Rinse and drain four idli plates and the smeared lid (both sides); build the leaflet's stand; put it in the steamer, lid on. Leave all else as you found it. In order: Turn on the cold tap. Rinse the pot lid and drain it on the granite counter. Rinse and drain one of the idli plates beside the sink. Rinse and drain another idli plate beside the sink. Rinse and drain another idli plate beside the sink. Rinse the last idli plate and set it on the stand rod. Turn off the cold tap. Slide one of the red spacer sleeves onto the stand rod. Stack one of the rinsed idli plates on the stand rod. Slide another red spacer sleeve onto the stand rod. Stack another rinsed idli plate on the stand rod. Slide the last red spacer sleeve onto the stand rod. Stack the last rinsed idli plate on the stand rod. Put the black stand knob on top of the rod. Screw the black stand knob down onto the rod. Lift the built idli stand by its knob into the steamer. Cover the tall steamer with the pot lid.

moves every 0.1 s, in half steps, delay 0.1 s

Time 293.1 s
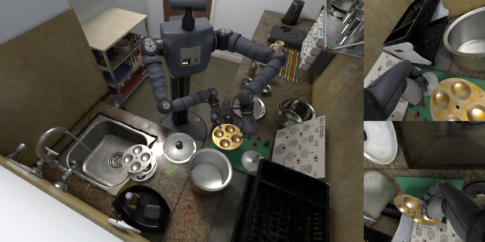C554 R561728405534503406499600503000t515541623i521553625m503551624r487550620l473557608e478696419 L584703375500600500465500594000t521456580i517452625m506456575r490460566l478461560e628644459

hold
hold
hold
hold
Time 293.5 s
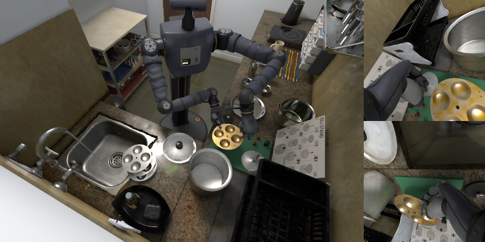C554 R561728405534503406499600503000t515541623i521553625m503551624r487550620l473557608e478696419 L584703375500600500465500594000t521456580i517452625m506456575r490460566l478461560e628644459

hold
hold
hold
Rt504538477m502489494r501497499
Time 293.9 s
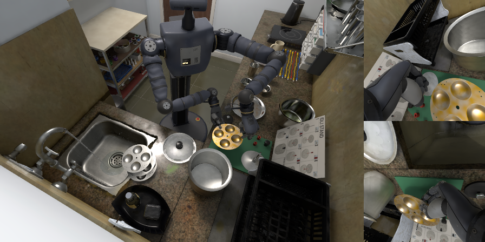C554 R561728405534503406499600503000t515541623i521553625m503551624r487550620l473557608e478696419 L584703375500600500465500594000t521456580i517452625m506456575r490460566l478461560e628644459

hold
Rm503488493
hold
hold
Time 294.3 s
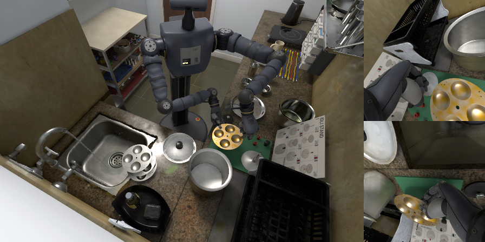C554 R561728405534503406499600503000t515541623i521552625m506551624r488550621l473557608e478696419 L584703375500600500465500594000t521456580i517452625m506456575r490460566l478461560e628644459

Rt503538476m498492496
hold
hold
Rm501489494
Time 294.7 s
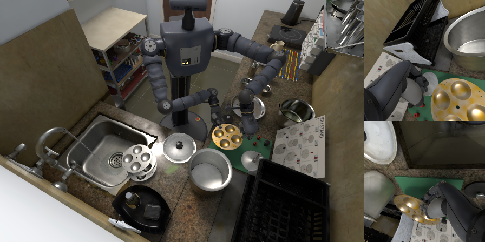C554 R561728405534503406499600503000t515541623i521552624m503551624r488550621l473557608e478696419 L584703375500600500465500594000t521456580i517452625m506456575r490460566l478461560e628644459

hold
hold
Rm499491495
hold
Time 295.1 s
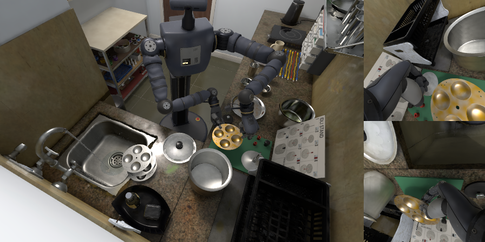C554 R561728405534503406499600503000t515541623i521552624m506551624r488550621l473557608e478696419 L584703375500600500465500594000t521456580i517452625m506456575r490460566l478461560e628644459

hold
Rm500490495
hold
Rm501489494
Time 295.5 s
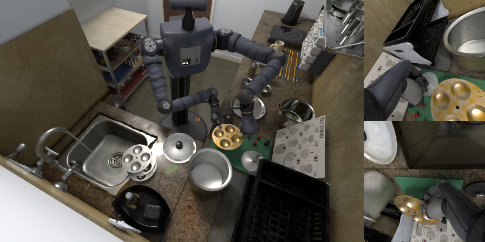C554 R561728405534503406499600503000t515541623i521552624m503551624r488550621l473557608e478696419 L584703375500600500465500594000t521456580i517452625m506456575r490460566l478461560e628644459

hold
hold
Rm504488493
hold
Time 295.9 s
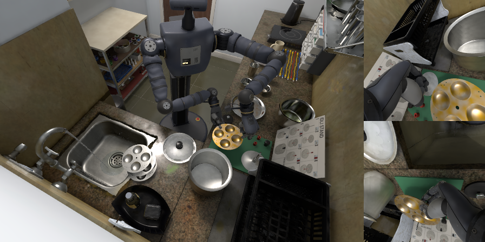C554 R561728405534503406499600503000t515541623i521552624m501551624r488550621l473557608e478696419 L584703375500600500465500594000t521456580i517452625m506456575r490460566l478461560e628644459

hold
hold
hold
hold
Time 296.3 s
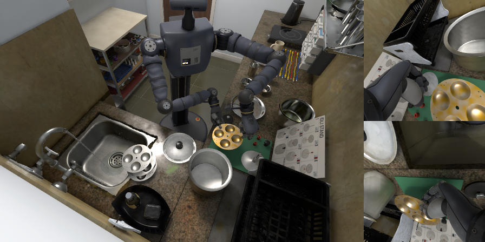C554 R561728405534503406499600503000t515541623i521552624m501551624r488550621l473557608e478696419 L584703375500600500465500594000t521456580i517452625m506456575r490460566l478461560e628644459

hold
hold
hold
hold
